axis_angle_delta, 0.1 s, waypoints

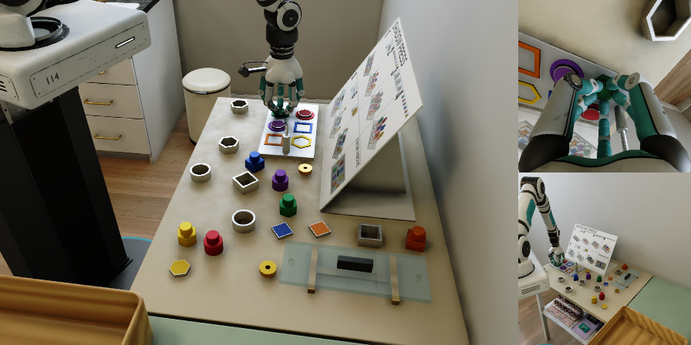R 368 443 811, 0 0 -100, 16 99 0, 24, tips 0 -18 144, 19 -8 145, 13 16 145, -14 17 145, -19 -8 145. Base. Camera 834 -488 1418, -39 68 -62, 87 49 -1

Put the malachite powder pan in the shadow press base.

position: 0.0 -0.1 0.3; rotation: 0.03 -0.96 -0.29 0.3; gripper: 4.8; thumb: 0.0 -1.4 0.3; index: 1.3 -0.2 0.2; middle: 0.5 1.0 0.2; ring: -0.5 1.0 0.2; little: -1.2 -0.2 0.2
base: 0.0 0.0 0.0
